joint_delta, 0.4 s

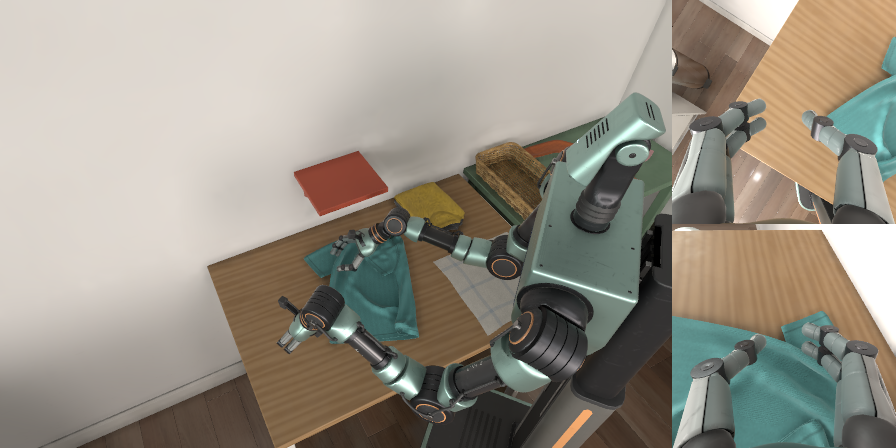R joints 11 -7 88 18 -57 43, 630 -107 92, 65 35 -67, 60 -79 16, 39, tips 0 -29 146, 12 28 147, -12 28 147. L joints 23 5 106 10 -103 83, 590 243 220, 43 -8 -90, -19 -98 0, 40, tips 0 29 146, 12 -28 146, -12 -28 147. Torso joints 771. Base. Camera 206 753 1297, 30 -61 -74, -91 -42 -3

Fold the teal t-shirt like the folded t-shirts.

R499501501501500499499t500500500i500500500m500499500 L500499500498499500499t500500500i500500500m500500500 B505497529
